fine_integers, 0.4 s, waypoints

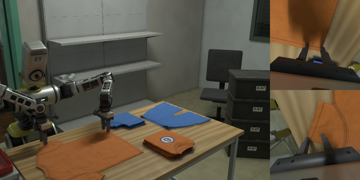R 351 -88 24, 0 0 -100, 100 0 0, 40. L 447 272 24, 0 0 -100, -100 -1 0, 40. Base. Camera 1765 -606 778, -73 62 -30, 65 76 0
35125,-8786,2360,-22161,-22264,39,4039,44728,27244,2362,-22284,22140,-89,4005,0,0,0

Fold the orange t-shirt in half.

35058,-8829,1209,-22165,-22261,26,4039,44646,27099,1181,-22277,22141,-86,4005,-7,1,0
